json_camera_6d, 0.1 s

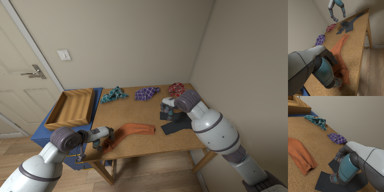R 148 119 712, 1 75 66, -27 -63 73, 55, tips 21 20 153, 30 96 155, 6 96 154. L -231 283 657, 3 72 69, -63 55 -55, 57, tips 21 -19 153, 30 -96 155, 6 -97 155. Base. Head -6 41. Camera 1505, 0 -75 -66
{"right": {"position": [0.148, 0.119, 0.712], "rotation": [-0.961, 0.191, -0.198, -0.275, -0.630, 0.726], "gripper": 0.055, "thumb": [0.021, 0.020, 0.153], "index": [0.030, 0.096, 0.155], "middle": [0.006, 0.096, 0.154]}, "left": {"position": [-0.231, 0.283, 0.657], "rotation": [0.775, 0.422, -0.470, -0.632, 0.548, -0.549], "gripper": 0.057, "thumb": [0.021, -0.019, 0.153], "index": [0.030, -0.096, 0.155], "middle": [0.006, -0.097, 0.155]}, "base": [0.000, 0.000, 0.000], "head": [-0.101, 0.720]}

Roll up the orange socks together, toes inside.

{"right": {"position": [0.179, 0.098, 0.708], "rotation": [-0.918, 0.265, -0.296, -0.397, -0.605, 0.690], "gripper": 0.056, "thumb": [0.021, 0.020, 0.153], "index": [0.030, 0.095, 0.155], "middle": [0.006, 0.096, 0.154]}, "left": {"position": [-0.230, 0.289, 0.662], "rotation": [0.775, 0.420, -0.472, -0.630, 0.563, -0.535], "gripper": 0.055, "thumb": [0.021, -0.021, 0.154], "index": [0.030, -0.094, 0.155], "middle": [0.006, -0.096, 0.155]}, "base": [0.000, 0.000, 0.000], "head": [-0.102, 0.720]}
